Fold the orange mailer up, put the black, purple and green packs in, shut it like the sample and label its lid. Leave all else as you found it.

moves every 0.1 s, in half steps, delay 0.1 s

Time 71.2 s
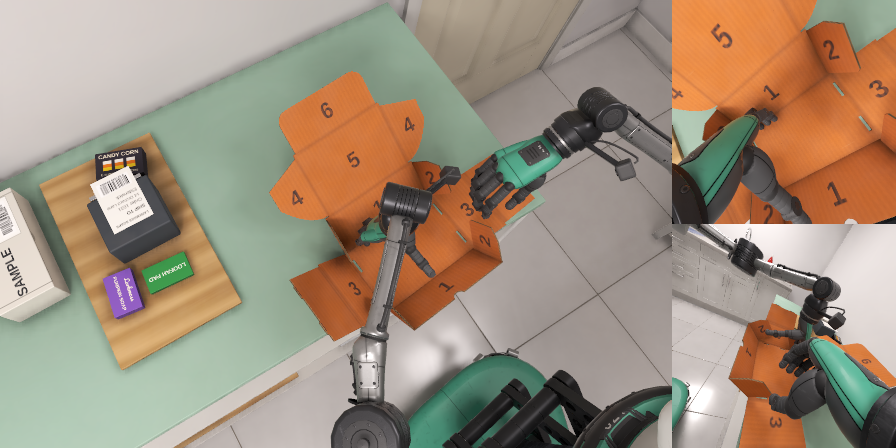C570 R575704333483595475411474462042t515518624i521575625m504575625r488576621l473578609e675698332 L537723319536581454550442436096t515532611i521376612m505374611r487374609l471380589e515682242

R488512469522478502500
R490508477518482501500 Lm497487497
Lm497488497
hold
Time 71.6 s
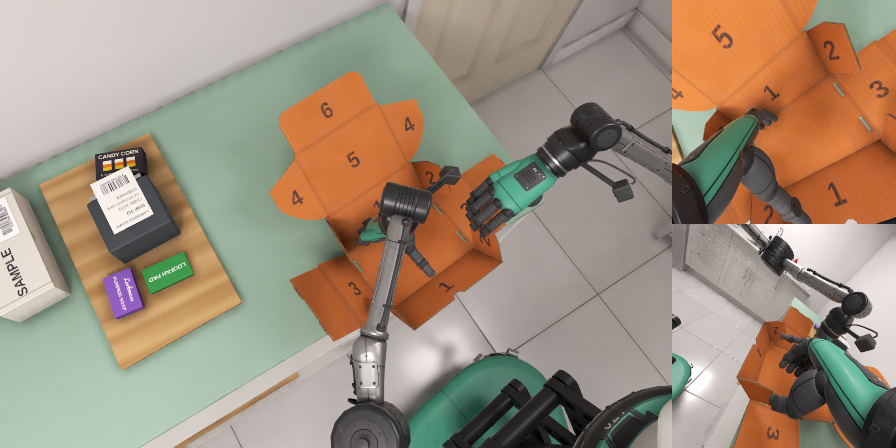C570 R574705327484598487418480447042t515518624i521575625m504575625r488576621l473578609e673698332 L537723319536581454550442436096t515532611i521376612m504374611r487374609l471380589e515682242

Lm497488498
hold
R502514500500496500500 L499518492m497488498
R512532495502490502500 L501502490
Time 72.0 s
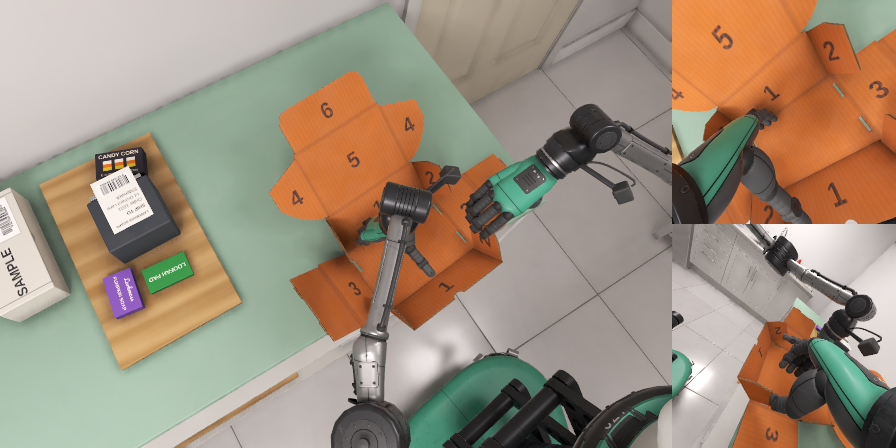C570 R574705327484598487418479447042t515518624i521575625m504575625r488576621l473578609e673698332 L537722319536581454550442436096t515532611i521376612m504374612r487374609l471380589e515682242

R516546495504488502500 L507496483487502489500
R510552499t500501500l500501500 L514498475489504491500m497493497
R502544498t500506500i500494500m500494500r500494500l500495500 L514510475490504493500
R498532498t500512500i500488500m500489500r500489500l500489500 L511526483m497503501
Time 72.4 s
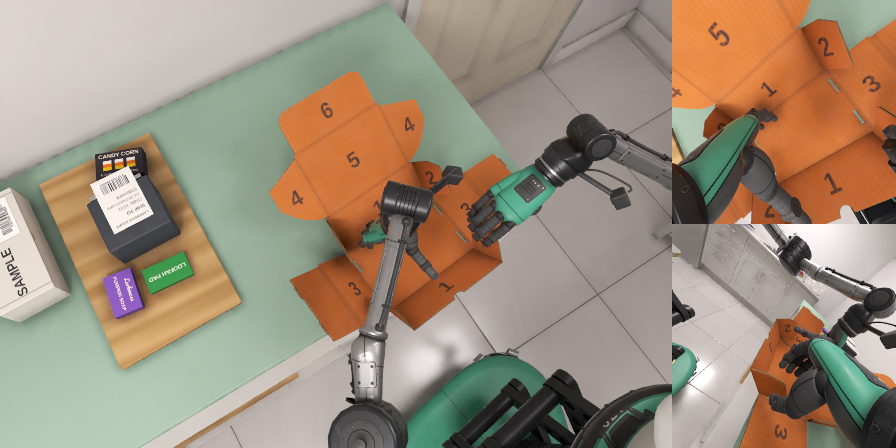C570 R577715326484598488422479441041t515519624i521575625m504575625r488576621l473579609e677701330 L539721316537579451547439437096t515532611i521376612m503361608r487374609l471380589e514682241

R496516498t500512500i500488500m500488500r500488500 L507534489m498508505
R492508497t500511500i500489500m500489500r500489500l500489500 L503536490m499510506
R490504497t500503499i500497499m500499500r500494500 L501534490m500513509
R490502497t501512496i500493498m500497499l500495500 Lm500514510
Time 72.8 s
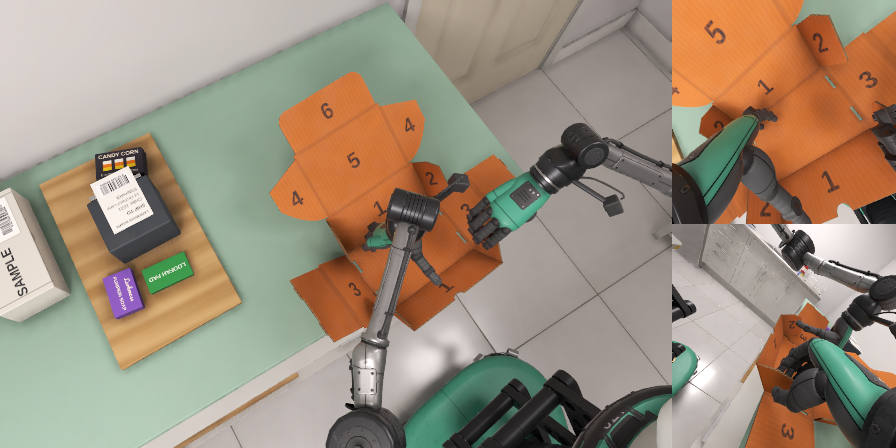C570 R576718325484598488422480441014t515532624i521562626m504562625r488562622l472565610e677702330 L540722315535581453548442435096t515532611i521376612m503362605r487374609l471380589e514683240

R490500497t500502500i500498500m500498500r500499500 Lm500515511
R490500497t500505499i500496500m500497500 L505528488m500517512
Rt501512496i499493498m500496499 Lm500518512
R496502500t502522490i499487495m500493497
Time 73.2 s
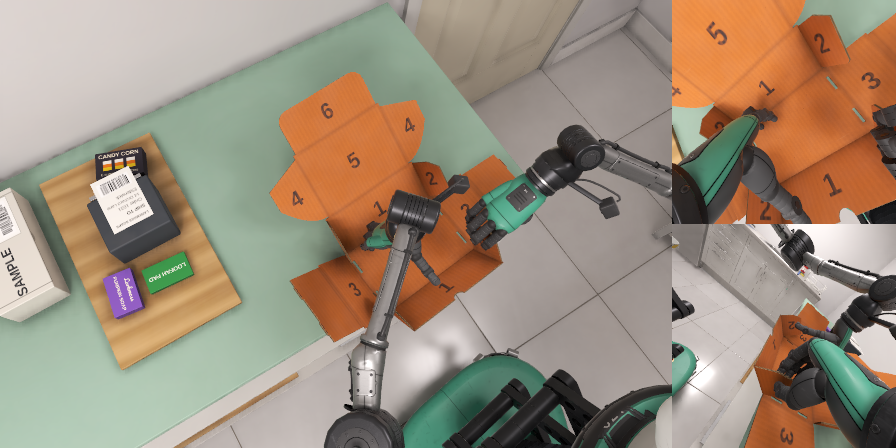C570 R575718325484598488422480441003t516539622i521556624m504559625r488560621l472562609e676702330 L539723316534582454549443434096t515532611i521376612m503366607r487374609l471380589e514683240

Rt502516494i499491497m500494498r500494500l500494500 Lm501520512
R498500500t502516493i500488495m500495498 Lm501521512
Lm501521512
R493502508492500495500t502517492i499487494m500494497r500496498l500497500 Lm501517509
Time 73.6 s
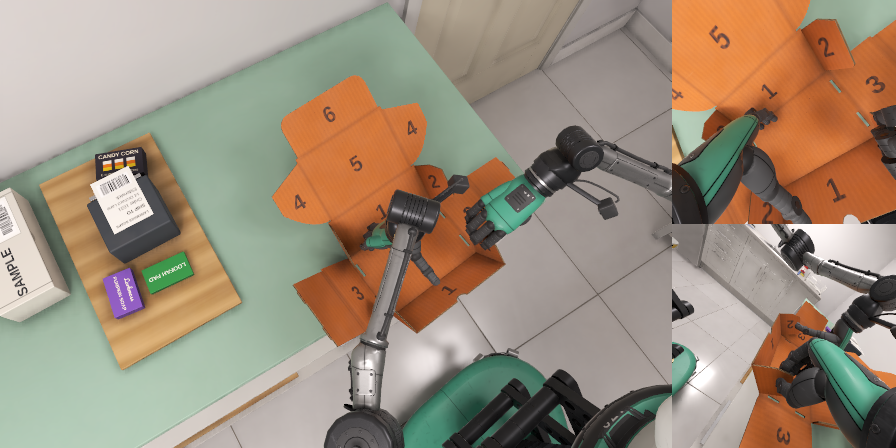C570 R575718324484598488422480441000t516543621i522555624m504557624r488556622l472557610e676702330 L539723316534581453548442435096t515532611i521375611m504381615r487374609l471380589e514683240

R484504521483500489500t502518492i498488495m500493497r500496498 Lm501509505
R475508532483500487500 Li501502502m500494498
R469510536492500493500i500487495r500498499 Li501504503m500488495
R471514534506500502500 Li502504504m500487494
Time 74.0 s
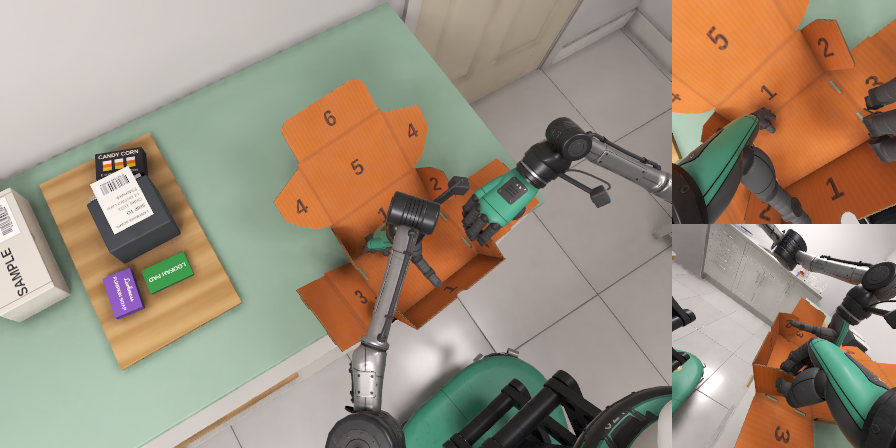C570 R572718328490597478420479443000t516543621i520555624m504557625r487553620l472555610e668703331 L540723315535581453548441435096t515532611i520372609m504387619r487374609l471380589e514684239

R475516532513502511500e494498504 Li502505504m500490495
R480516529517502513500m501492497r501499500l500499500 Li502506505m500488494
R484514525517502513500 Lm499489494
R487510517513500509500 L503528492490502495500i502508506m499489494
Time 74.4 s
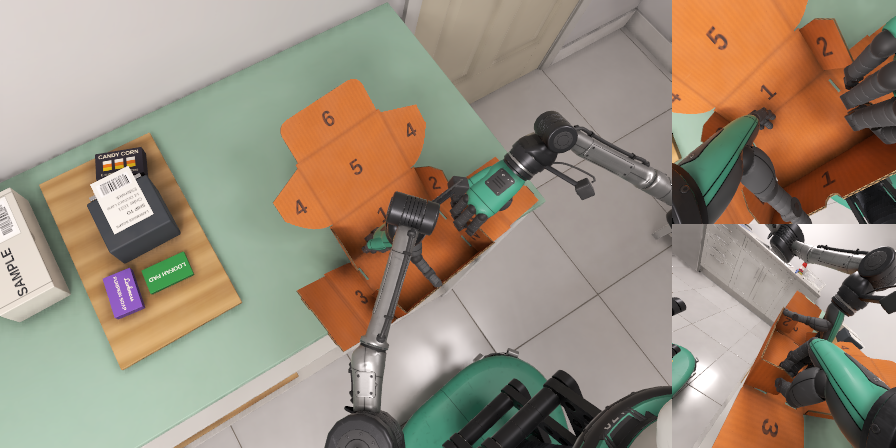C570 R568721333484598486422479442000t517543622i522554624m504557625r488552620l472555610e668703331 L540723315536581453548441435096t515532611i520371609m504379614r487374609l471380589e514684240

L505532486498502500500i502510506m499490495e493508487
R494504506t500519492m500491495l500499500 L507536485504502504500i503511506m499491496
L509538485506502506500i503512507m499491497
L509538485506500506500i502512507m499491498
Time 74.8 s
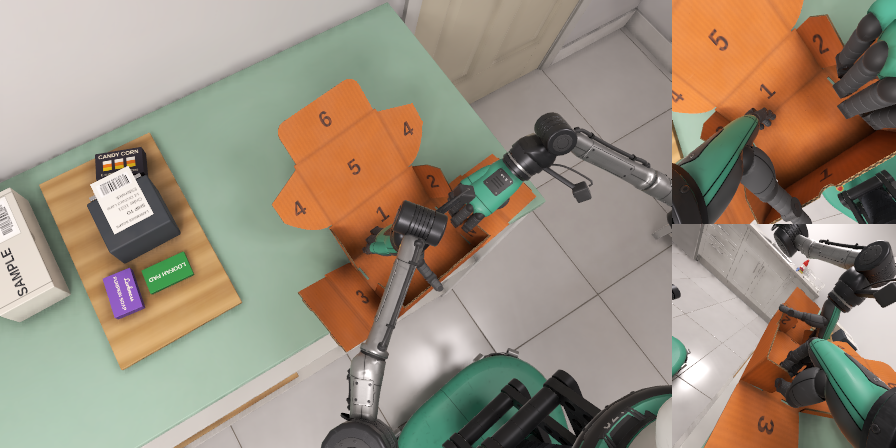C570 R567722334482598490422480441000t517543622i522554624m504557626r488552620l472554610e668703331 L541725314530587461551450430096t515532611i521373610m504376611r487374609l471380589e511685235

L507538487508500507500m500491499
L505538490506502504500t500498501
Li499495497
Lt500497502i499493496
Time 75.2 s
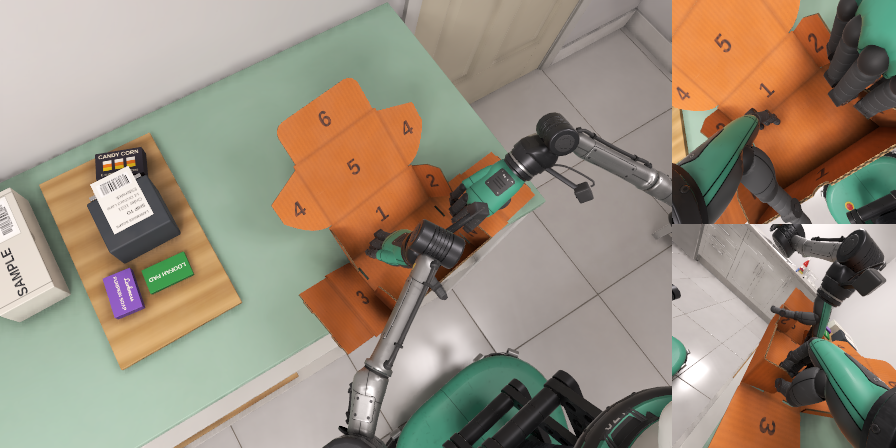C570 R568721334481598490422479440000t516543622i522554624m503557625r488552620l472553610e668703331 L542725312525591467554459426096t515534610i523383616m503372611r487374609l471380589e509685232

Li499493496m501496500
Ri498488495m501490494 Lm502497500
R493510508 L498538496500500500500t500496503m502498501
L496536498496500500500
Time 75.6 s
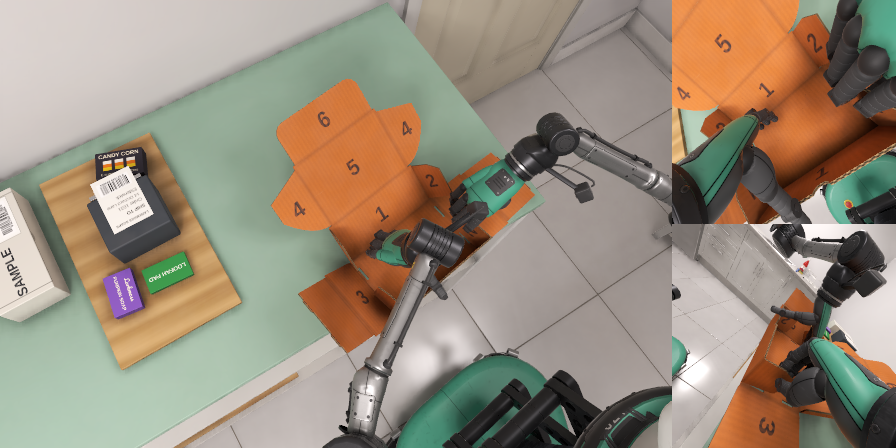C570 R568721334481598490422479440000t516543622i521554624m504557625r488552620l472553610e668703331 L542725312526590466553457427096t515533610i522376612m503371611r487374609l471380589e510685233

R495512508 L496534500496502498500m502499501
L494534502494502496500m501500501
R491510511 L492534503t499496502m502499501
R487510515 L489534507t498495503
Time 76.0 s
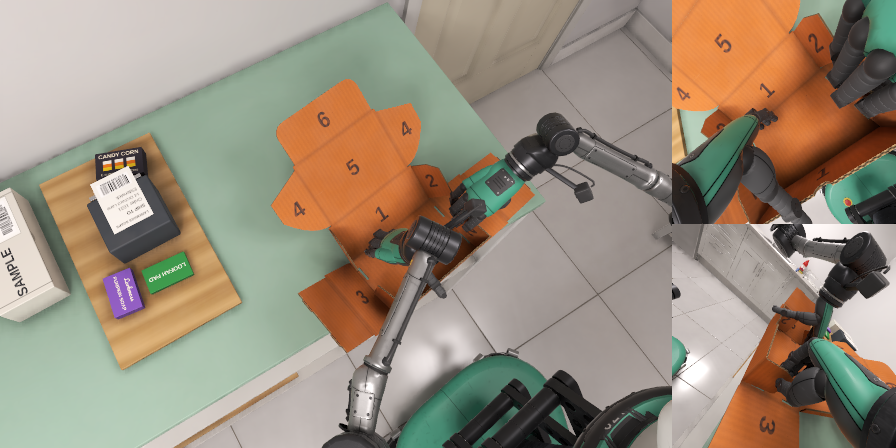C570 R568722334481598490422479441000t516543622i520555624m504557625r488552620l472553610e668703331 L541725313527589464553455428096t516533610i522376612m504374611r487374609l471380589e510685234

R485508517 L487532509m501497501
R482504519 L487532511
R485504517 L487534509t498494504m502494500
Lm503492499
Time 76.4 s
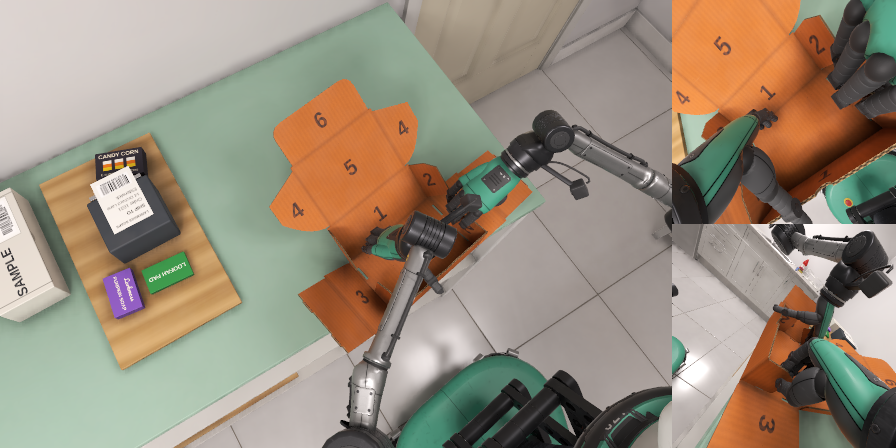C570 R566722337482598490422480441000t516543622i520554624m504557625r488552620l472553610e665703331 L540725315527589464554455428096t517533610i522376612m503378613r487374609l471380589e511685235

hold
Lt496494503m504491498
Rt500517492i500489496 Lt496494504m504490498
Rt500508496i500495498m501495497 Lt495493504
Rt500499500i499500500m500501500 Lm505489497
Ri499501500r500501500l500501500 Lm505488497
Rt500499500i500502500m499502500r500502500l500502500 L492534503t495493504m505488496
R493506508t500499500i500502500m500502500r500503500l500503500 Lt494493504m505487496
Rt500497500i500504500m500503500r500504500l500504500
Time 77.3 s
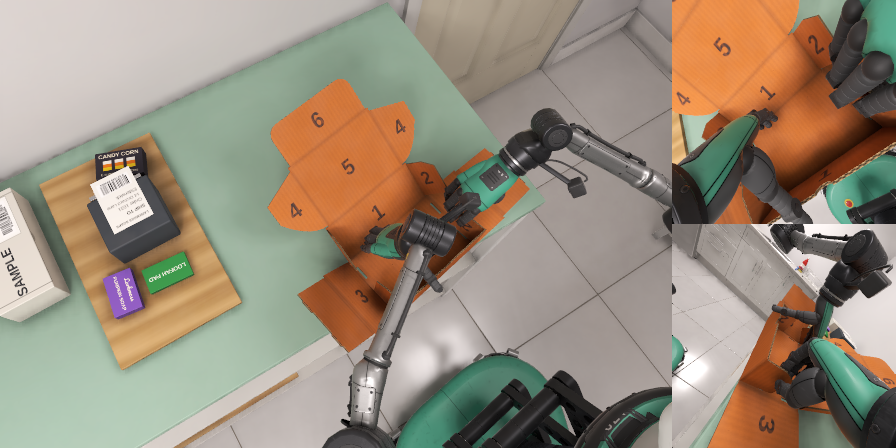C570 R565722337481598491422480441002t516540623i520556625m503559625r488553620l472554610e665703331 L540725315527590465554456429096t516532611i522376612m503378614r487374609l471380589e511685235

Rt500488501i500510500m500509500r500510501l500511500 Lm505486495
Rt500482501i501516500m500514500r500516501l500515500 Lt494492504
Rt500479501i501519501m500516500r499520501l500521500 Lm506485494
Rt500479501i501520501m500518500r499520501l499520500
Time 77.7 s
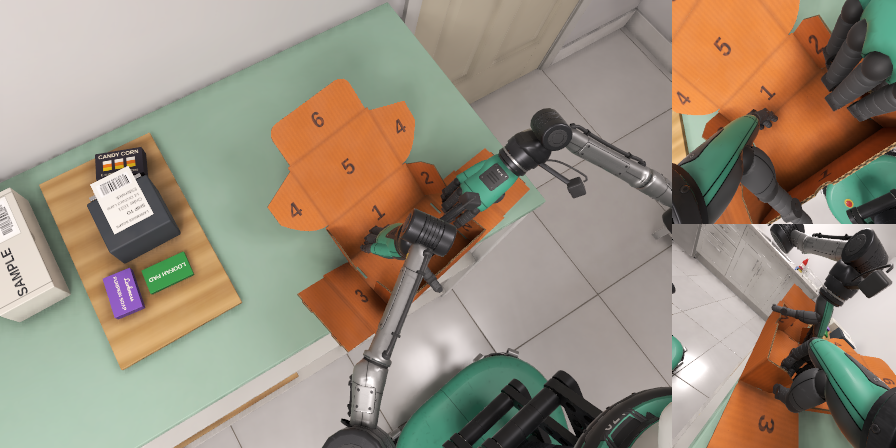C570 R565722337481598491422480441027t515527624i520568625m504570625r488566621l472567610e665703331 L540725315527590465554456429096t515532611i522376612m504377613r487374609l471380589e511685235

Rt500480501i500519501m500518500r499521500l501518499 Lm505486494
Rt500481500i500518500m500518500r500520500l501516497 Lt495492504
Rt500481500i500518500m500518500r500517499l501514496
Rt500482498i500517497m500518499r500515500l500514494 Lm503492497
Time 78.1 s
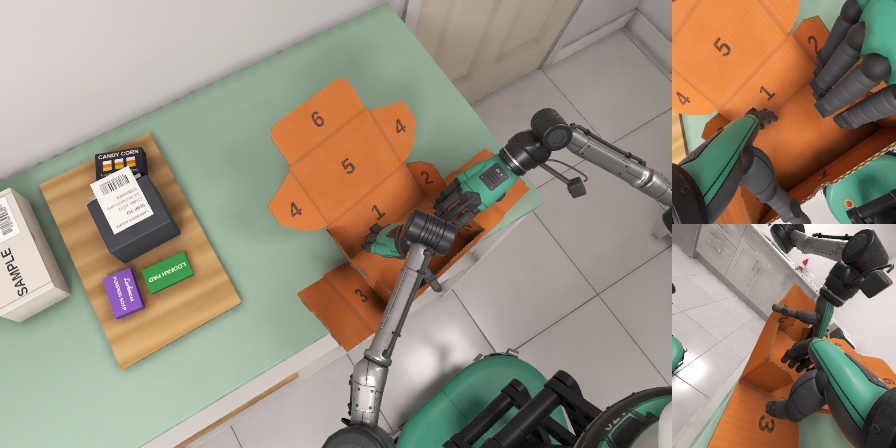C570 R565722337481598491422479441075t515503625i521593626m504592625r487592622l473591608e665703331 L540725315527590465554456428096t514532611i522376612m506370610r487374609l471380589e511685235

Rt500485496i500513496m500515498r500513499l500513493 Lm502494499
Rt500492497i500506497r500511499l499510494 Lt496491505m501497500
Lt497490506m501498502
Lm500499502
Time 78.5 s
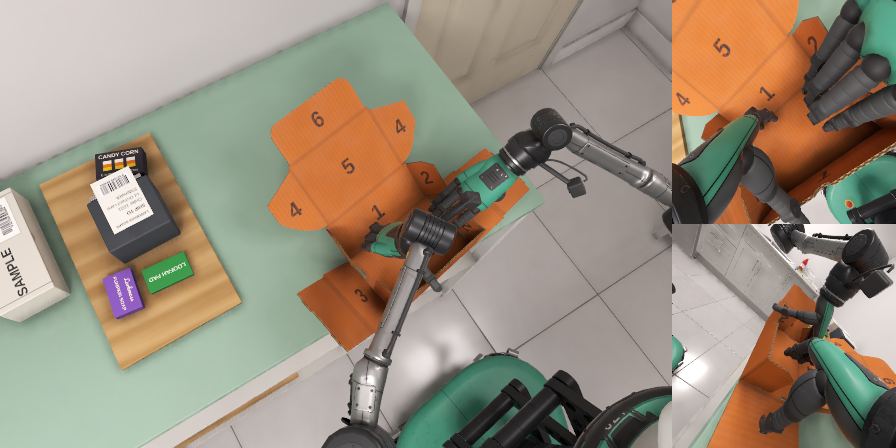C570 R565722337481598491422479441096t515486622i521604625m503609624r487608621l472606601e665703332 L540725316526590465554456428096t514534609i522376612m506368609r487374609l471380589e511685235

R498496506494504498500l500501500 Lt497489507m500500502
R502482506490508497500 Lt497488507m499501502
R507462509482516497500 Lt497487508m499502503
R511444509474522494500 Lm499503503
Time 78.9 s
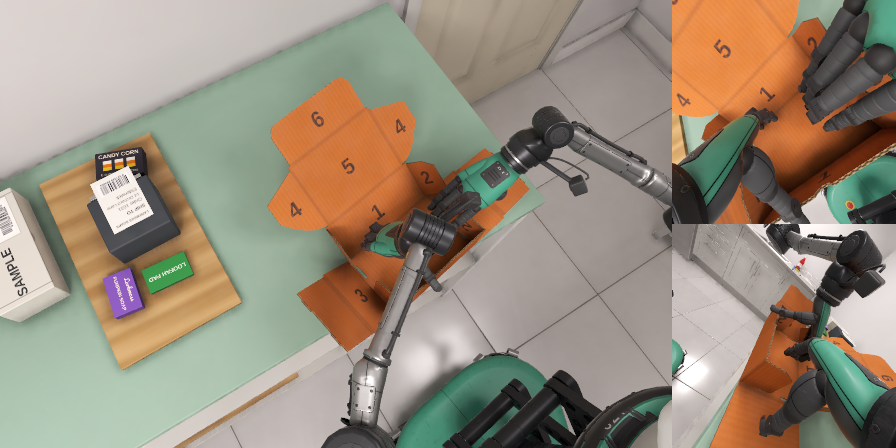C570 R566719337482597487420478445096t515485621i521604625m503610624r487609620l472608600e666702332 L540725316526590465553456428096t515534609i522376612m506369610r487374609l471380589e511685235

R513446513471524492500 Lt497486509m499504504
R511460519471524492500 Lt497485509m499505504
R506480529471526492500 Lm499507505
R501498536471526492500 Lm498508505
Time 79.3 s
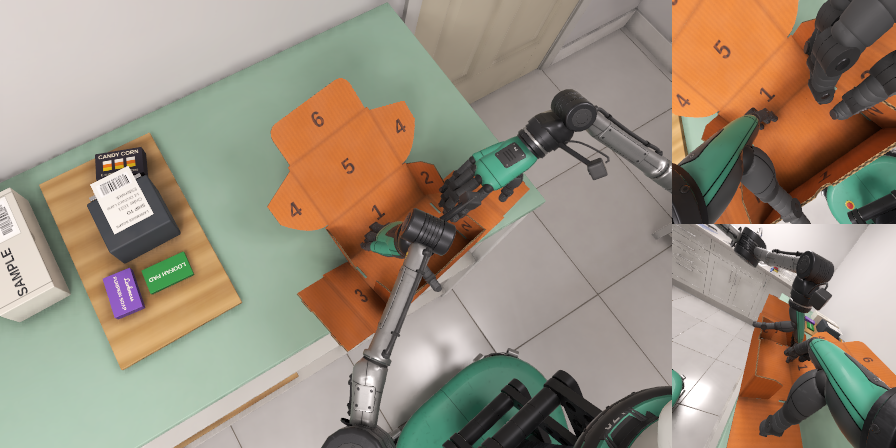C570 R570709339482594471411473465096t515485621i521604625m503610624r487609620l472607600e669700332 L540725316526590465553456427096t515534609i522376612m505369610r487374609l471380589e511685235

R499510540469526492500 Lm498509505
R497512538468526494500 Lt497484508m498510505
R497508538471526492500 Lt497484509m498511506
R497508538471526492500 Lm498511506
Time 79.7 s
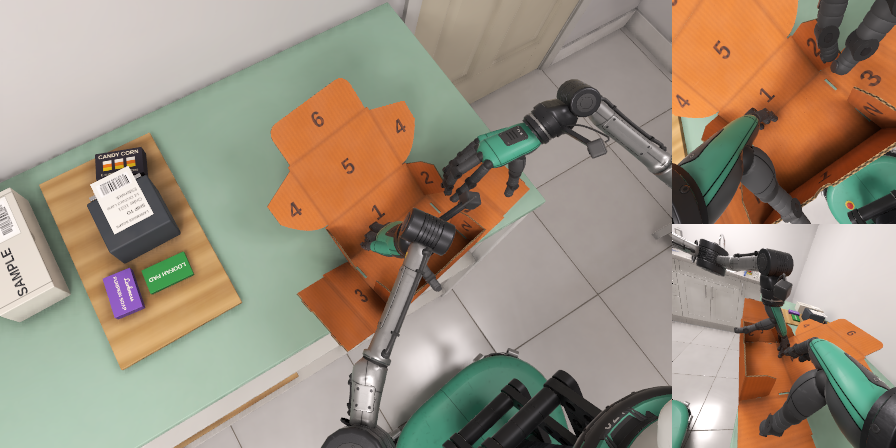C570 R571709345480587455405472489096t515485621i521604625m503610624r487609620l472607600e670701332 L540725316526590465553456427096t515535608i522376612m505370610r487374609l471380589e511685235

R495508538471526492500 Lm499512506
R495508538471526492500e508496501 Lm499511505
R493506536471526492500 Lm499511505
R493504538473526492500 Lt497483510
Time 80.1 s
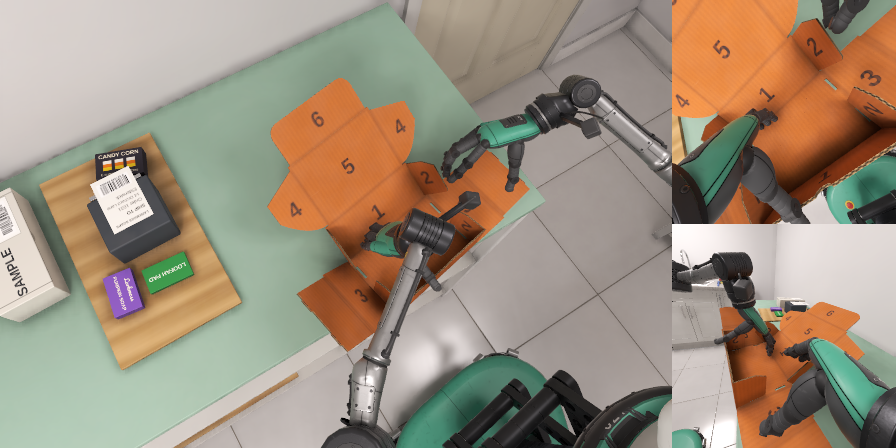C570 R571709351475577442403477512096t515485621i521605625m503610624r487609620l472607600e671700332 L540725316527590465553456428096t515535609i522376612m504375612r487374609l471380589e511685235

R493504538473526492500
R493504538470526494500 Lt497483509m500506504
R493504538470526494500 Lm500504504
R491504537471526492500
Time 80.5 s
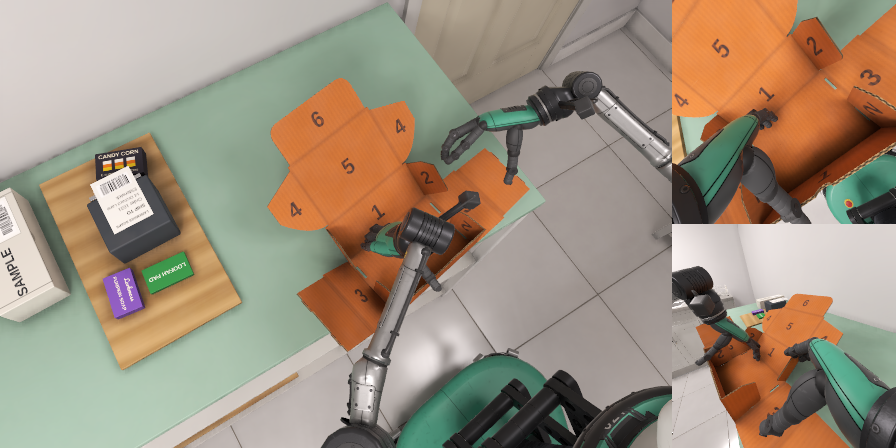C570 R570709358466565432407486534096t515485621i521605625m503610624r487609620l472607600e671700332 L540725316527589464553455428096t515534610i522376612m503378613r487374609l471380589e511685235

R489500539471526492500 Lt497483509m500503503
R489502539471526492500 Lm500502502
R489500539471526492500 Lm500501502
R487500539471526492500 Lt497483509m500500502
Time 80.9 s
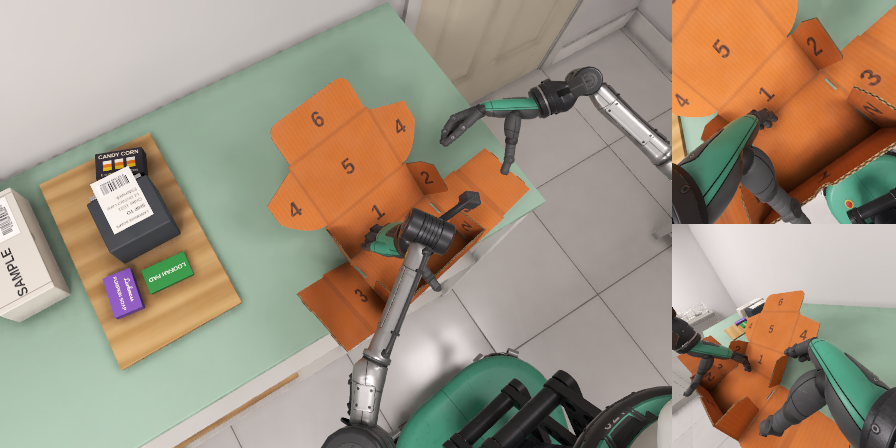C570 R569708365456553427415500552096t515485621i521605624m503610624r487609620l472607600e670700332 L540725316527590464553456428096t515533610i522376612m503378614r487374609l471380589e511685235

R487498541471526492500 Lt497483509
R485500541471526492500 Lm501499502
R483504539471526492500 Lm501499501
R479512532470526494500 Lt498483508
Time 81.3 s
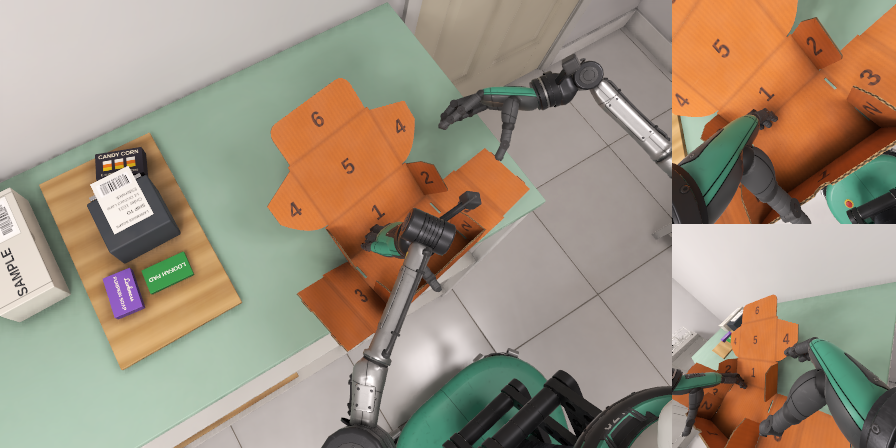C570 R567706372445540427426517565096t515485621i521605624m503610624r487609620l472607600e669699333 L540725316527590465553456428096t515532611i522376612m504377614r487374609l471380589e511685235

R474524522472524494500 Lm501498501
R467540509473524492500
R462550501475524492500 Lm501497501
R460554497475524492500 Lt498481510m501496500
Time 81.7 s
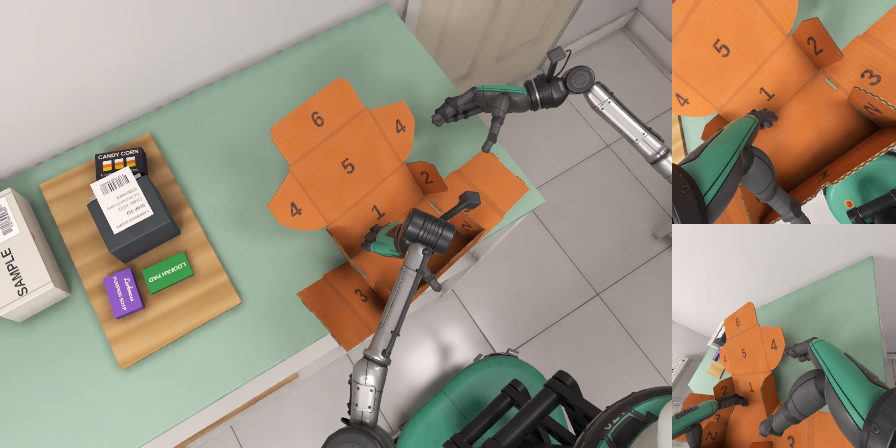C570 R562711375434528431439534572096t515485621i521605624m503610624r487609620l472607600e668701332 L540725316527590464553456428096t514534609i522376612m504378614r487374609l471380589e511685235

R470542500480516494500e498508496 Lm501495499
R482524501490508497500e500500498 Lm500494499
hold
Lt498481509m500494499
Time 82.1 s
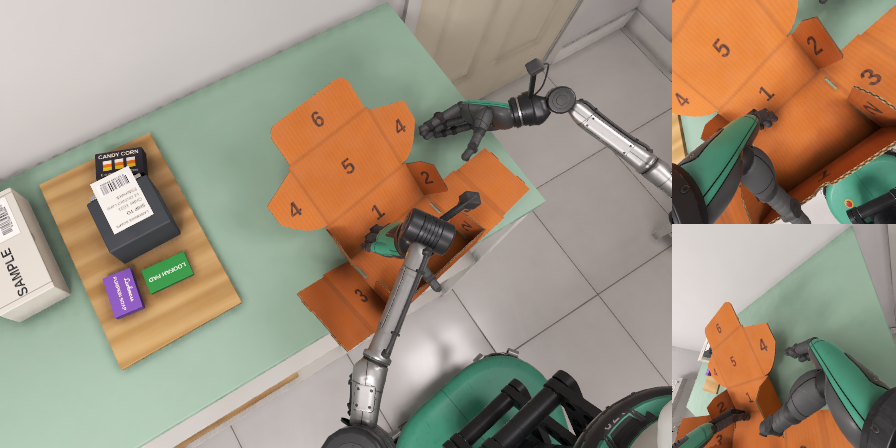C570 R557716374428523435447543573096t515485621i521605624m503610624r487609620l472607600e668702331 L540725316527589464553455428096t515532611i522376612m504377613r487374609l471380589e511685235

hold
Lm501493499
R493506508 Lt499481510
R493508508 Lm501492499
R491508507
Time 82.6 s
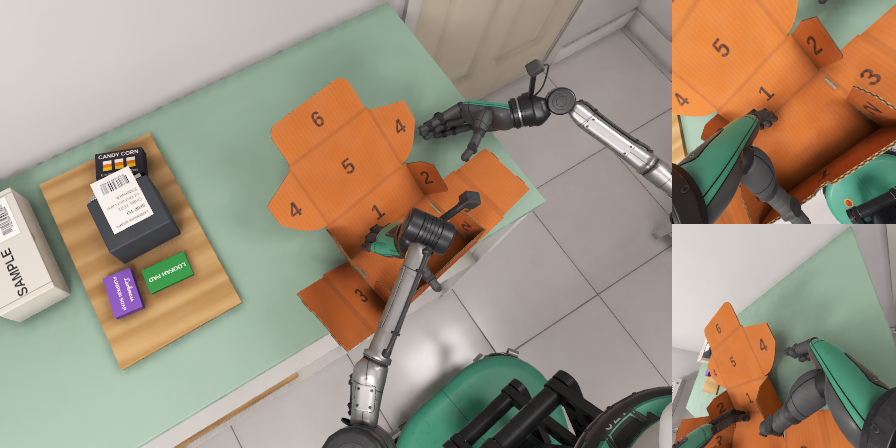C570 R557717374428523435447543574096t515485621i521605624m503610624r487609620l472607600e668702331 L540725316527589464553455428096t515532611i522376612m504377613r487374609l471380589e511685235

Lm501491498
hold
hold
R471510486498498500500 Lm501490497
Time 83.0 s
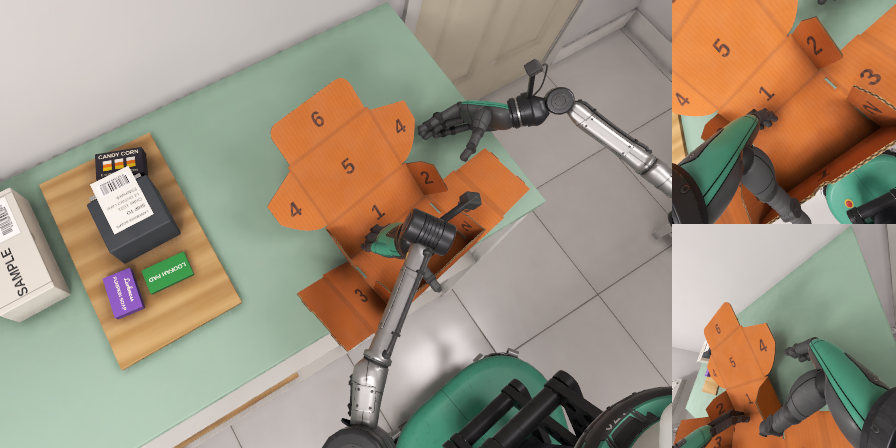C570 R557717374428523435447543574096t515485621i521605624m503610623r487609620l472607600e667702331 L540725316527590464553456428096t515532611i522376612m504377613r487374609l471380589e511685235

R445516464498496500500
R432514451498492498500
R440510449502490498500 Lm501489497
R464506449508488505500i501506497 Lm500489496
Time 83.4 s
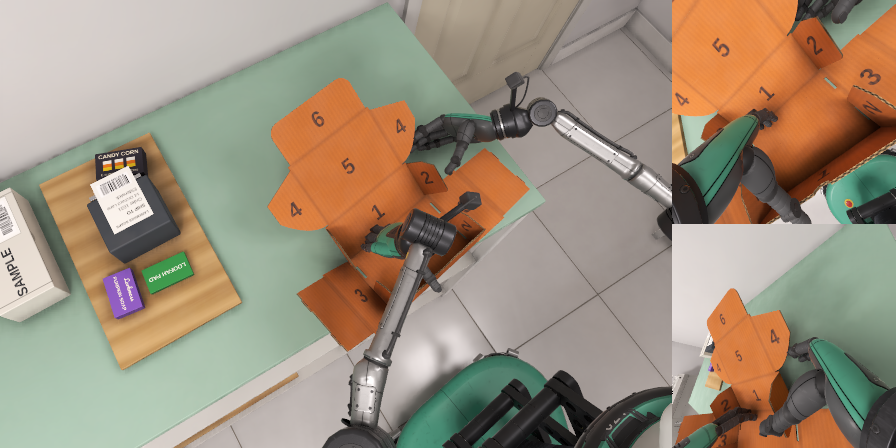C570 R547718365431523431444543571096t515485621i521605624m503610623r487609620l472607600e662704331 L540725315527590464553456428096t515532611i522376612m504376613r487374609l471380589e511685235

R488506447513486511500 Lt499482509
R512504451515486513500i501506496 Lm501488496
R528502454513486513500i501506496e549512488
R535500461509488513500i500506496e553508488 Lm501488495
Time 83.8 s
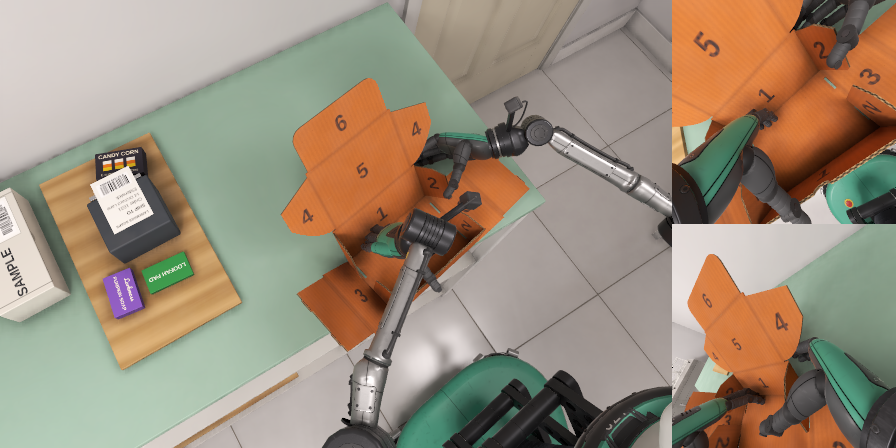C570 R550718352436524427433529568096t515485621i521609623m503610623r487609620l472607600e668707328 L540725315527590464553456428096t515531611i522376612m504376613r487374609l471380589e511685235

R533498464505492512500i500505496
R527496466501498510500i501506495 Lm501487495
R521496466497506512500 Lt500483508
R516504469498510520500i500501498
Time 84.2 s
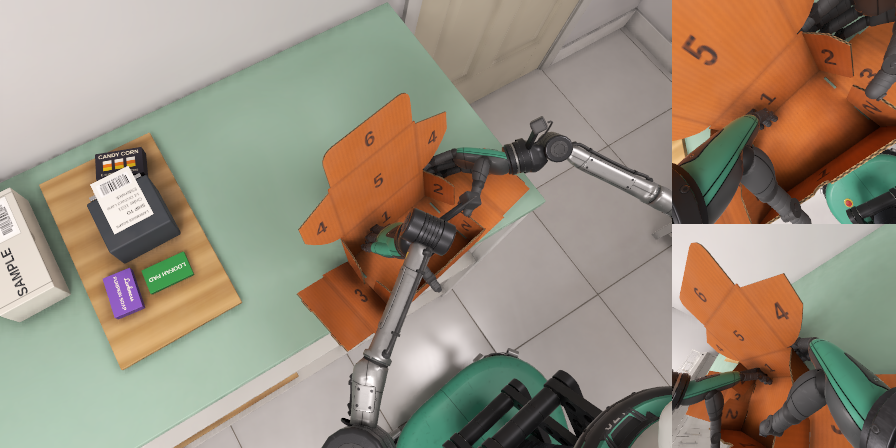C570 R555716345434521427431523569096t515485621i522616618m503612623r487611620l472607600e679709325 L540725315527589464553455428096t515531611i522376612m504376613r487374609l471380589e511685235

R514512473502510526500i500498501m501497501 Lm501486495
R508518481506506523500i500494503m502493502
R499524488509500517500i500491505m502491502r501493502 Lm500487494
R491526491505496510500t499502500i499495502m502492501r501494502 Lm500487493
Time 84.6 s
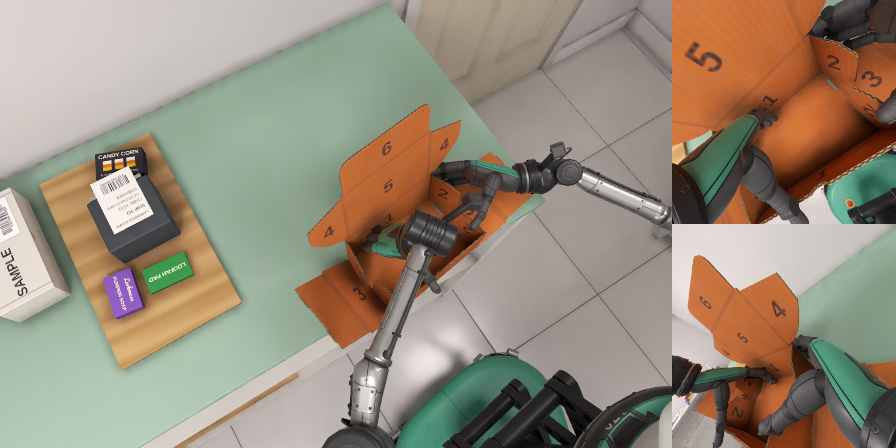C570 R558718342428513432433507574096t522485621i522619616m503615622r487613619l472607600e683715318 L540725315526590464553456427096t512531611i522376612m505375614r487374609l471380589e511685235

R489528491t495513503i499493503m501491502 Lt504484508
R489526489t493524504i499488504m501489502r500495502 Lt504485508m499487492
Rt492529504i498485506m500487503r500494502 Lt505485508
hold
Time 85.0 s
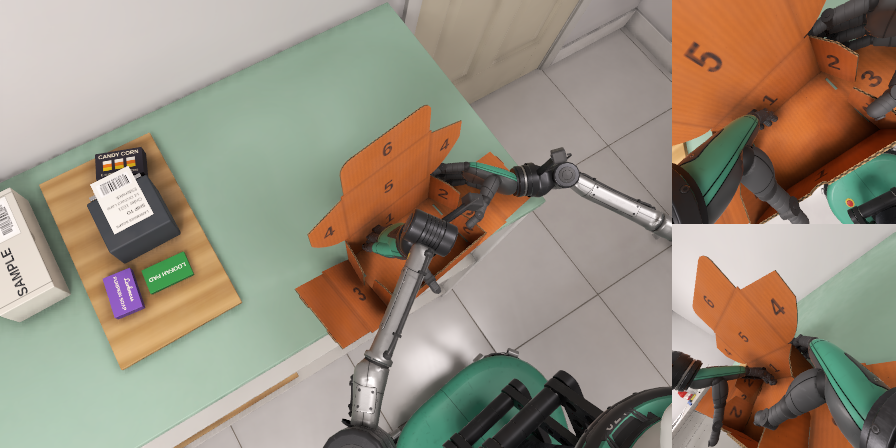C570 R558719342427512432433506574096t526501625i523618616m504614622r488612619l472607600e682717316 L540725315526590464552456427096t513530612i522376612m504374614r487374609l471380589e511685235

Rt491515501 Lt505486507m499488492
R491520489498496498500 Lt505487507
Rt492502500 Lt505487507
R491516489494496496500t492495500i498490504m500491502 L488536503m499488492
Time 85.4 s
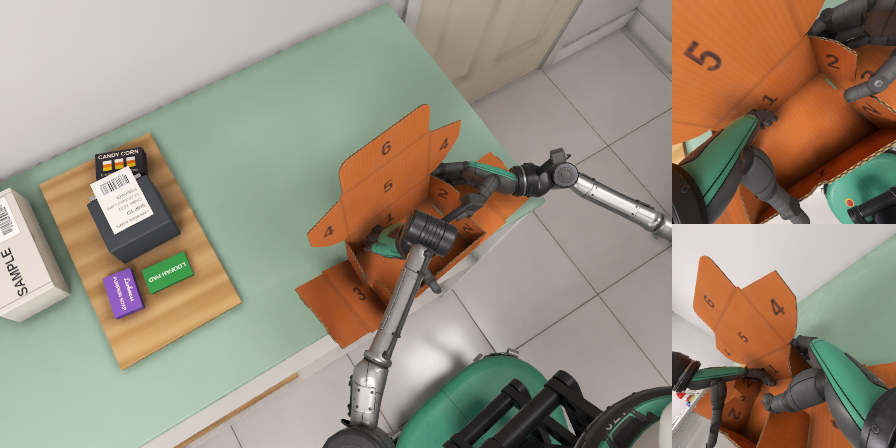C570 R557719342427512433433505574083t524516626i523616617m504612622r488610620l472607600e682718316 L540725315526590464552456427096t514530612i522376612m504375613r487374609l471380589e511685235

R488506495489500489500t492488500i498493503m500493502r500498501 Lt506487507
R484498499483504485500t493486499m500494501 L490534501t506488507
R484492501483504485500t495480497i498496502m500498500r499501499l500502498 L492532499
R486492501487502489500t498475494i499499501m500502498r499505497l500505496 L494530498t505487507m498487493
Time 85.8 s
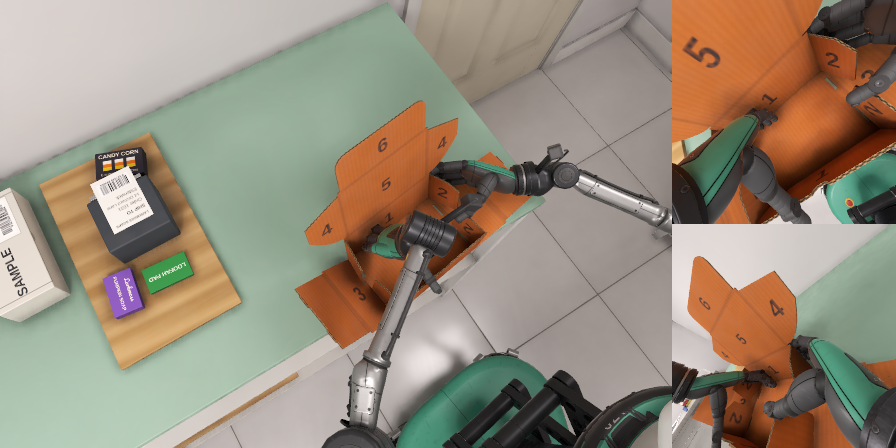C570 R556717343425512435437517576096t516499624i521615618m504612622r487611619l472607600e683713320 L540725315527589464552455427096t515531612i522376612m505374611r487374609l471380589e511685235

R488496497492500493500t499476492i499501500m500505497 L494530498
R490500495r500505497l500504497 Lm497489495
R490502495498498498500m500503498l500504497
R490506495502496500500i501496503m500501500 L494528500t503487507
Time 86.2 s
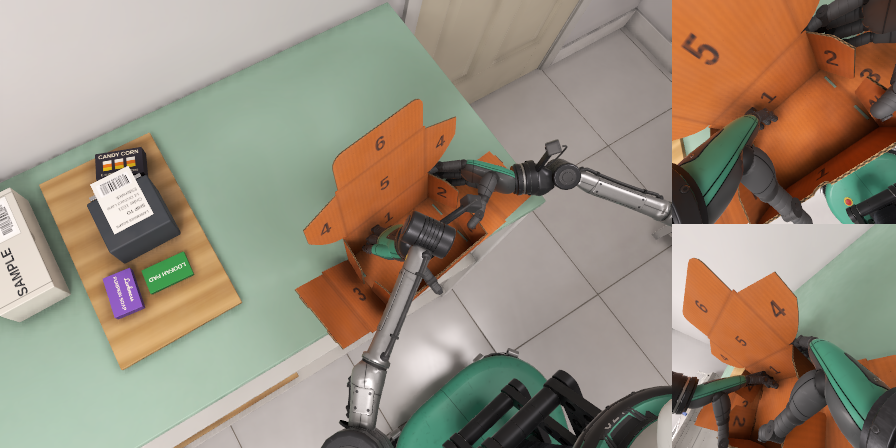C570 R556716342425512435438520576096t515479617i520620616m504617619r487617616l472610598e684711321 L540725314527589464552455427096t516532611i522376612m505373610r487374609l471380589e510685234

R492512497508496507500t500499500i501494503l499503497 Lm497490497
R492518497513496511500i501493504m500499500 Lt503487507
R492520497513494513500i501491504m500499500 Lm497491498
R492522497511494509500i501492504 Lt503487507
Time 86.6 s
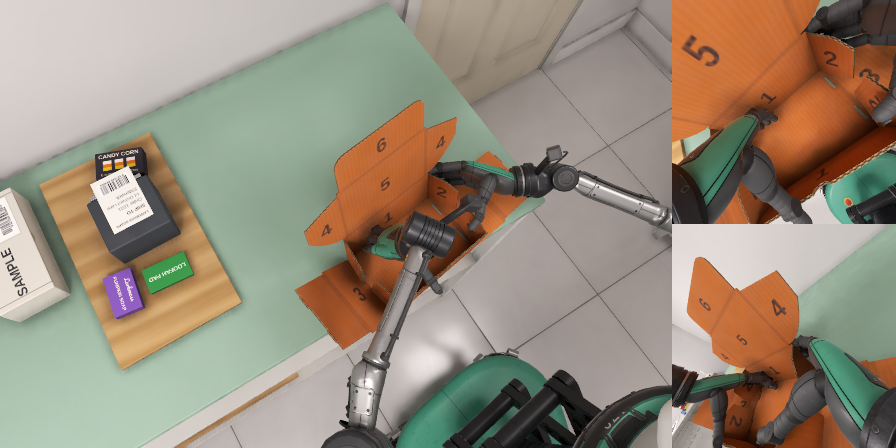C570 R556718342425512435436510576096t520477617i520619616m504617619r487617616l472611598e683715318 L540725315527589464552455427096t516532611i522376612m504373611r487374609l471380589e510685234

R490526497508496505500i501491504l499503497 L494530500
R490528495504498502500t490501500i501492504 Lm496492498
R490530495502498502500t486501500 Lt502488507
R492530495 Lt502488506m496493498
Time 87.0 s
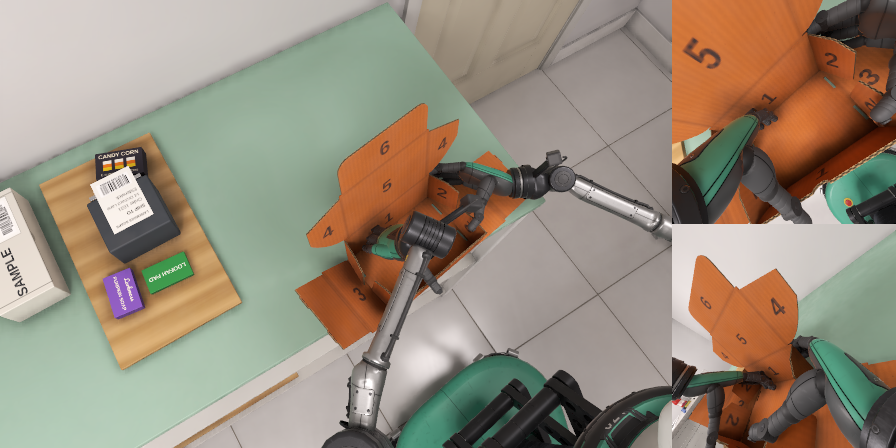C570 R555719342425512435436507576096t529478617i522616618m504617619r487617616l472611598e682717317 L540725315527589464552455427096t516531612i522376612m504373612r487374609l471380589e510685234

R492528495t481500500i499493503
Rt478500500i499494503
R492524495504496502500t476500500 Lm496493498
Rt474500499i498494502 Lm496494498
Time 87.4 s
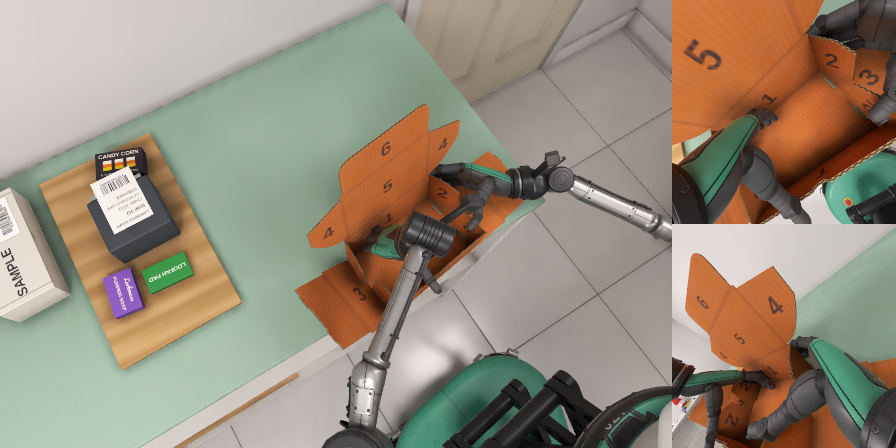C570 R555720342425512435435507576096t529478617i523615619m504617619r487617616l472611597e681718317 L540725315527589464552455427096t515530612i522376612m504373612r487374609l471380589e511685234

Rt473500498i498494502 Lt503489506
Rt472500498i498495502 Lt503490506
Rt467501498 L496528498m496494498
Rt479501501i499498501r500496503l500499501 L496518498t502491505m496495498
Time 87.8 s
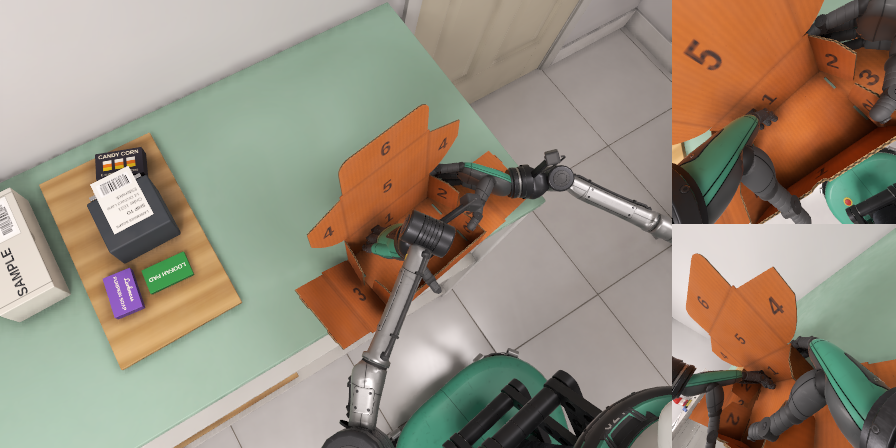C570 R555719342425512435435508576096t528478616i521615619m504617619r487617616l472611597e681717317 L540725315527589464552455427096t515529613i522376612m504373612r487374609l471380589e511685235

Rt486505503m500498501r500494504l500498502 L496506498t502492504
Rt488509504i500495502m500497501 L496496498t502493503
Rt486507503i500496501 L500480494t502495502m497497498
Rt484505503r500498501l500498501 L509460485t501497502m499499499
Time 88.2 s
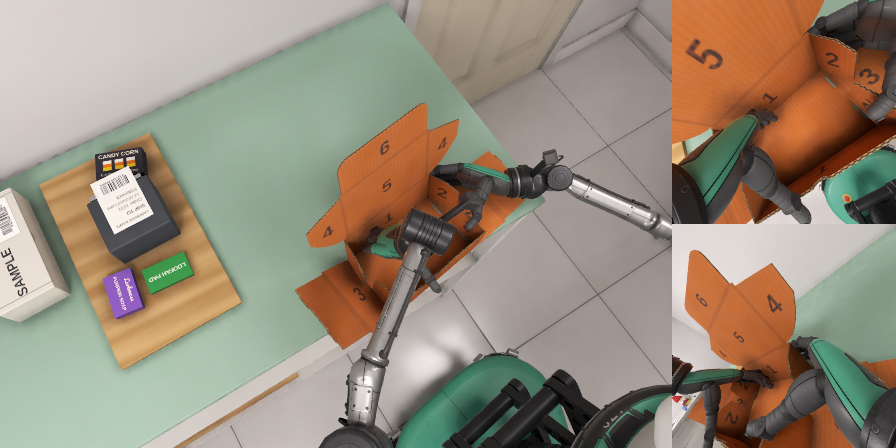C570 R555721342426512434434508575096t532480618i522614619m504614620r487612619l472609599e681718317 L540723314528588462552453429096t517524615i522376612m501369611r487374609l471380589e510684235

R496518494t483502502i499498501 L514440475506502504500t500502500m502503501e485472483
Rt483501501i499500501m500501500 L511426465517508511500t498507497m503505502
Rt483500501 L505420458525512516500t498508496m503505502
L501420458529514518500t499506496
